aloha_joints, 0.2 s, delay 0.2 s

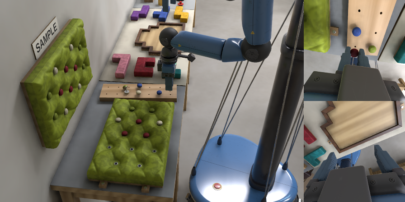R joints 6 14 100 0 -114 -6, 506 -259 219, 0 0 -100, 0 -100 0, 94. L joints -5 -16 106 0 -91 20, 333 193 73, 0 -1 -100, 26 -97 0, 20. Torso joints 845. Base. Camera -65 1231 886, 33 -71 -63, -92 -40 -3
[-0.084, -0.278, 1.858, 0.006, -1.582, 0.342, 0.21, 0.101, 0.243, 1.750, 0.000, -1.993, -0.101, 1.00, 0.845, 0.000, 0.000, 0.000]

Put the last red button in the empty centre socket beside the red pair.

[0.156, -0.270, 1.931, 0.004, -1.667, 0.103, 0.00, 0.100, 0.244, 1.749, 0.000, -1.993, -0.101, 1.00, 0.845, 0.000, 0.000, 0.000]
